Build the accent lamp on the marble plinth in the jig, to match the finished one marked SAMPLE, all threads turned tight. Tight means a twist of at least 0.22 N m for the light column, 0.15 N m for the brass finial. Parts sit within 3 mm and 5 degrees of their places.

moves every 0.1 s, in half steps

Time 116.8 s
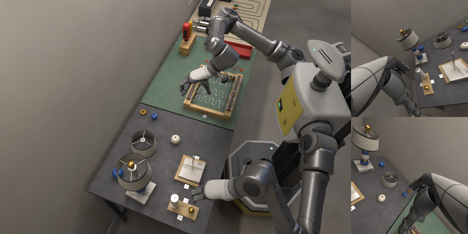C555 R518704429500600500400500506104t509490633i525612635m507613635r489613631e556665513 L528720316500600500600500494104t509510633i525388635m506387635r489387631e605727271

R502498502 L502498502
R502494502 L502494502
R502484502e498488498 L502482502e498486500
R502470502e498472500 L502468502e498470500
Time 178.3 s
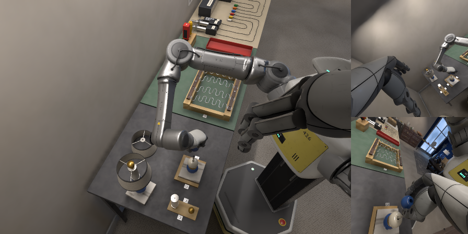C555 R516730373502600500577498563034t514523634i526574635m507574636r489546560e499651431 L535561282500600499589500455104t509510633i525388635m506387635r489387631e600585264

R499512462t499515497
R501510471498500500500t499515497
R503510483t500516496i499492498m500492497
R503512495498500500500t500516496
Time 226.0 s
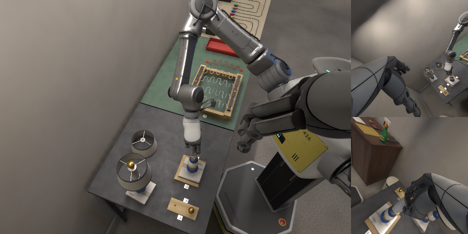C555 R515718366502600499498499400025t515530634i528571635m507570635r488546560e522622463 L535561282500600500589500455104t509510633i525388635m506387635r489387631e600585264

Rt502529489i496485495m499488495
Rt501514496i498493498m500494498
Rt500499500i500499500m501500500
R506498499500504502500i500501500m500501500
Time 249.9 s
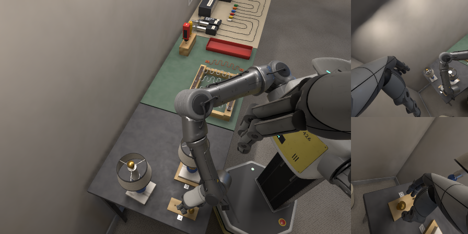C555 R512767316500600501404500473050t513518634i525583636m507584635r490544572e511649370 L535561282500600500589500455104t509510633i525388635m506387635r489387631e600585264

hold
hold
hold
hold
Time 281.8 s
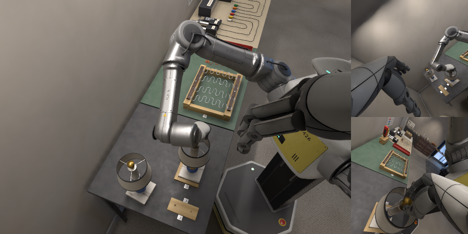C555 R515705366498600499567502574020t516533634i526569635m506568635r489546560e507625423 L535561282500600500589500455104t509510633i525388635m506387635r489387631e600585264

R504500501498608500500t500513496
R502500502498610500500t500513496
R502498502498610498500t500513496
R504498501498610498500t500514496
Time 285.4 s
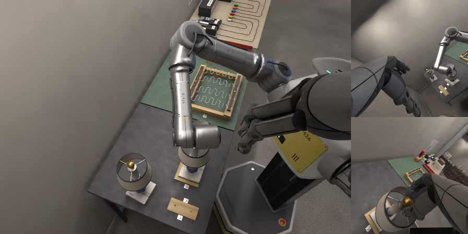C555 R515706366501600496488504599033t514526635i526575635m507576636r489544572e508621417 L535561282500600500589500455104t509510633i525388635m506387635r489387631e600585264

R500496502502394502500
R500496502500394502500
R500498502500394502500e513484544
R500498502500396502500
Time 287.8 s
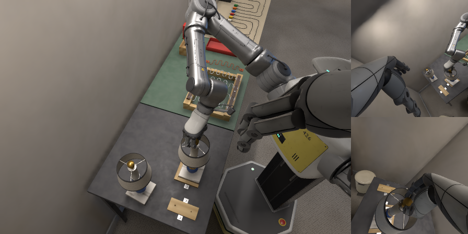C555 R515705366502600502431503428022t515531634i526568635m507569635r489544571e521625465 L535561282500600500589500455104t509510633i525388635m506387635r489387631e600585264

R504498499500566500500t502518495i499494498m499493497r500500497e477472435
R502498500502592500500t501516495i499493498r500500497
R502498498502604502500t501515496r500500497
R502498498502608502500t501515496i499492498m500492497r500500497e464472368
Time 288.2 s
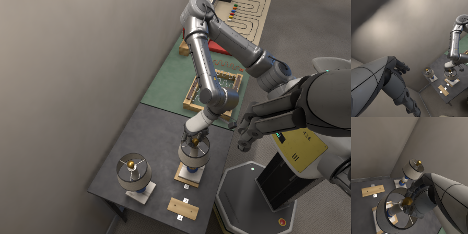C555 R515706366504600500402504479020t516532634i526568635m506569635r489544567e515620448 L535561283500600500589500455104t509510633i525388635m506387635r489387631e599585264

R502498500502610502500t501515496r500501497
R502498502502608502500t501516495r500501497e478492386
R502498502504608499500t501516495r500501497
R502498500504608499500t501516496r500501497
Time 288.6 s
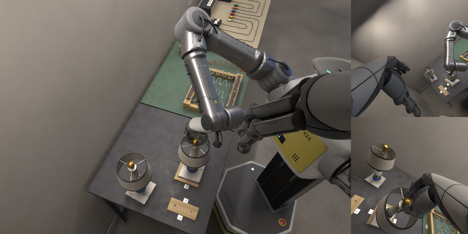C555 R515705366502600497417504555020t516532634i526568635m507569635r489545563e511617425 L535561282500600500589500455104t509510633i525388635m506387635r489387631e600585264

R502500502502608500500t501516495e487516441
R502500502502608500500t500515495r500501498
R504498501502608500500t500515495r500501499
R504498501500608500500t500515495e487526494
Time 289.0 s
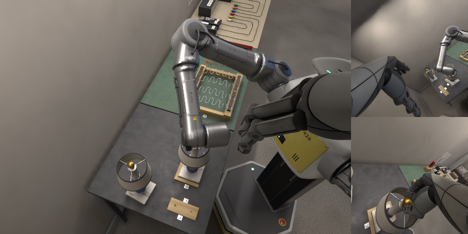C555 R515705366500600498481502598020t516532634i526568635m507569635r489546560e508621416 L535561282500600500589500455104t509510633i525388635m506387635r489387631e600585264

R502500502500606500500t500515496
R502500502498606498500t500515496e490522524
R504498501498606498500t500515496
R504498501498606500500t500515495
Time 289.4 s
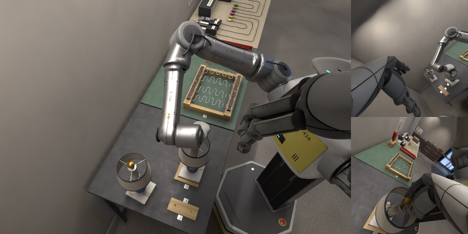C555 R515706366498600498557503582020t516532634i526568635m507569635r489546560e506625421 L535561282500600500589500455104t509510633i525388635m506387635r489387631e600585264

R502500502500606500500t500515495e499516559
R502500502500606498500t500515495
R502498500498606498500t500515496
R502498500498608500500t500515496e520502584
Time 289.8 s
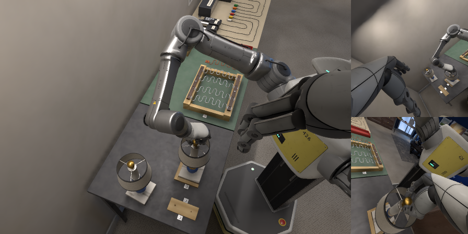C555 R515706366497600501598503518020t516532634i527567635m507569635r489546560e507628435 L535561282500600500589500455104t509510633i525388635m506387635r489387631e600585264

R504498499498608500500t500515496m500493498
R504498499498606500500t500516496
R502498500498606500500t500516496m500494498
R502498500498600500500t500517495e543484573
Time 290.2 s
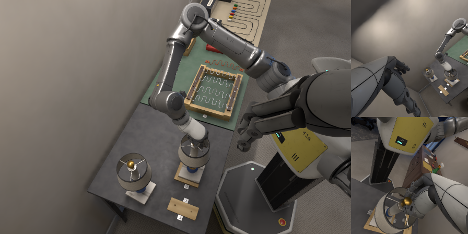C555 R515706366498600503587503451020t515532634i527567635m507568635r489546560e514626453 L535561283500600500589500455104t509510633i525388635m506387635r489387631e600585264

R504498501498562500500t500517495m500495498
R504498501498524500500t500517495
Rt500517495
Rt500516495i498493498
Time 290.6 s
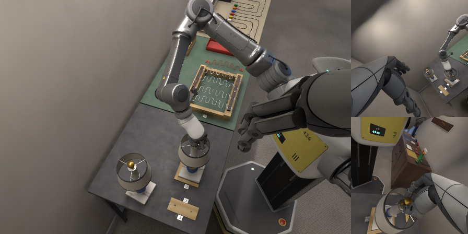C555 R515706366499600503562503422020t515532634i527567635m507568635r489546560e518624459 L535561283500600499589500455104t509510633i525388635m506387635r489387631e600585264

Rt500516495
Rt500516495
Rt501525492i497489496m499490496
R504500499500502500500t502533487i497485494m499486494
R504500499500514500500t502533487i497484494
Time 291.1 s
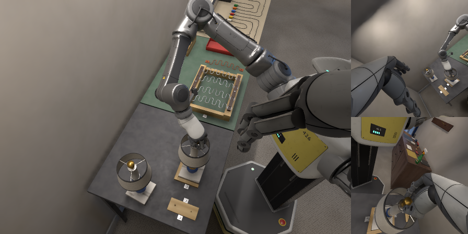C555 R515706366499600503561503421018t516532634i526566635m506568635r489546560e518624459 L535561283500600500589500455104t509510633i525388635m506387635r489387631e600585264

R504498499500530500500t503534486i497484494m500485494
R504498499500542500500t503534486
R504498499500546500500t502534486
R504498499500548502500t502534486
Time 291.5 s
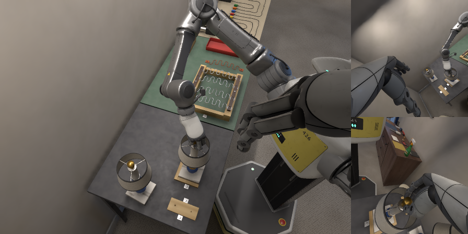C555 R515706366500600503536503407018t516532634i527566635m508568635r489546560e521622463 L535561283500600500589500455104t509510633i525388635m506387635r489387631e600585264

R504498499500548502500t502532487m498486494e519486515
R504498499498538500500t502532488i496485495
R502498500498520500500t502531488i496487495
Rt502530488
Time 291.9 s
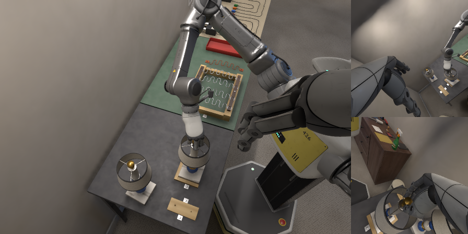C555 R515706366500600502517502401018t516533634i527566635m506568635r489546560e525619465 L535561283500600499589500455104t509510633i525388635m506387635r489387631e599585264

Rt502529489m500487494
Rt502529489
R502498498500504500500t501515496i498494498m500493498
Rt500501500i500500501m499500500
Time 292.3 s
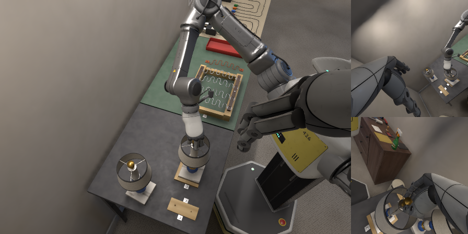C555 R515706366500600502516502401019t515532634i527566635m507568635r489546560e525619465 L535561283500600499589500455104t509510633i525388635m506387635r489387631e599585264

Rt500499500i500501500
R502500500500504500500m500501500
Ri500501499
Rt500500499m500502500
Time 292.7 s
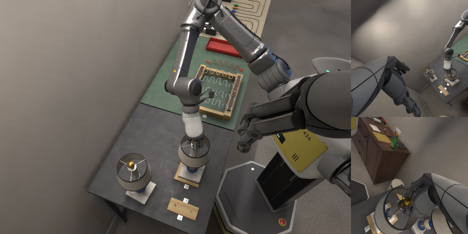C555 R515706366500600502514502401023t515529635i527568635m506569636r489546560e525619465 L535561282500600500589500455104t509510633i525388635m506387635r489387631e599585264

Rt499497499i500505500m500505500
R502498500500502500500t499493499i500510500m500508500r500498505
R504484499t499491500i499511500m500510500r500497507
R504458501500498502500t499492500i499510500m500509500r500497507
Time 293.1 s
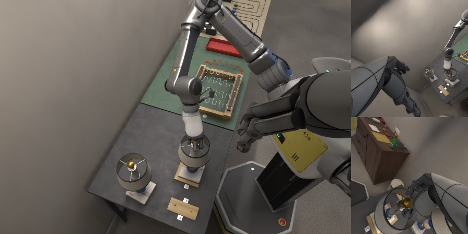C555 R515704366500600503514502401041t514522634i527579635m506579635r489544566e526618465 L535561282500600500589500455104t509510633i525388635m506387635r489387631e599585264

R511440514500496502500r500499506e523494526
R521436537m501502500e535512552
R532440559
R539450574r500500501
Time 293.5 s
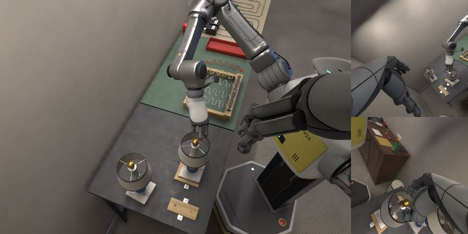C555 R520691375499600502515502401048t513519634i526583635m507583636r489543571e534619476 L535561282500600500589500455104t509510633i525388635m506387635r489387631e600585264

R544454579
R544456581
R540460572
R533468557
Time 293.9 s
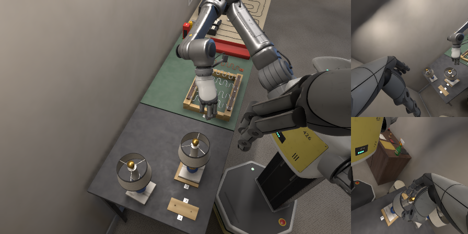C555 R528682391499600502515502401048t513518634i526583635m507583636r489543571e549627493 L535561283500600499589500455104t509510633i525388635m506387635r489387631e599585264

R521480537
R511492516
hold
hold
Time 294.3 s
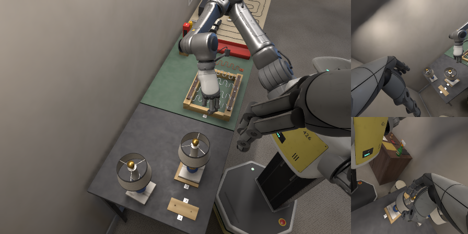C555 R529681395499600502515502401048t513518634i526583635m507583636r489543571e554630497 L535561283500600499589500455104t509510633i525388635m506387635r489387631e599585264

hold
hold
hold
hold
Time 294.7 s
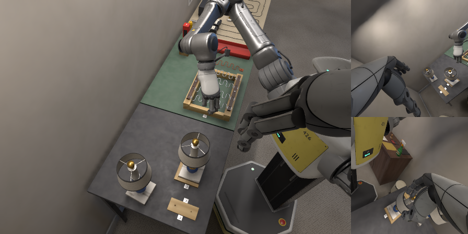C555 R529681395499600503515503401048t513518634i526583635m507583636r489543571e554630497 L535561283500600499589500455104t509510633i525388635m506387635r489387631e599585264

hold
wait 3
R504496497
hold
R504498497
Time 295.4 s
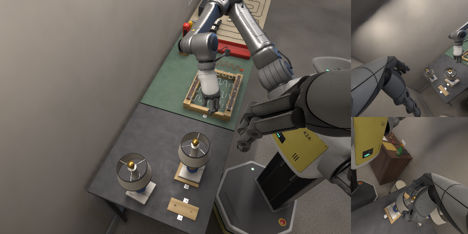C555 R529681394499600503515503401048t513518634i526583635m507583636r489543571e554630496 L535561283500600499589500455104t509510633i525388635m506387635r489387631e599585264

hold
hold
hold
hold
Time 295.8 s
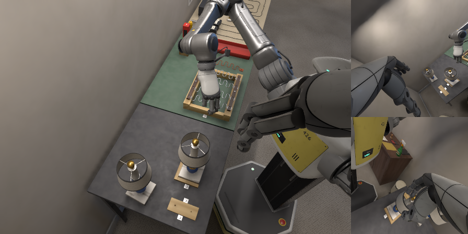C555 R529681394500600503515503401048t513518634i526583635m507583636r489543571e554630496 L535561283500600499589500455104t509510633i525388635m506387635r489387631e599585264

hold
hold
hold
hold
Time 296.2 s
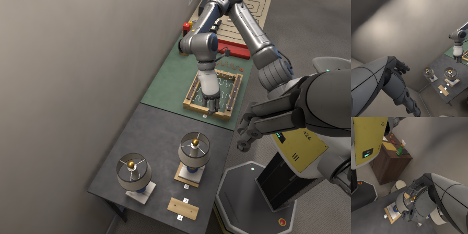C555 R529681394500600503515503401048t513518634i526583635m507583636r489543571e554630496 L535561283500600499589500455104t509510633i525388635m506387635r489387631e599585264

done
